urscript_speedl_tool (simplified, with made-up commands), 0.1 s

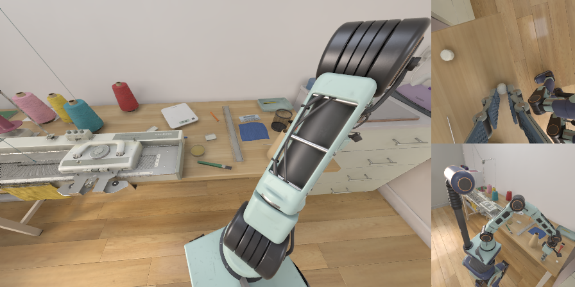R 455 544 409, 0 100 0, 7 0 -100, 17. Base. Camera 525, 0 72 69, 100 0 0

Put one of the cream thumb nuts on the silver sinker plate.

speedl(in_tool([0.009, 0.003, 0.002, 0.00, 0.00, 0.00]), a=5)
rq_move(238)
set_base([0.000, 0.000, 0.00])
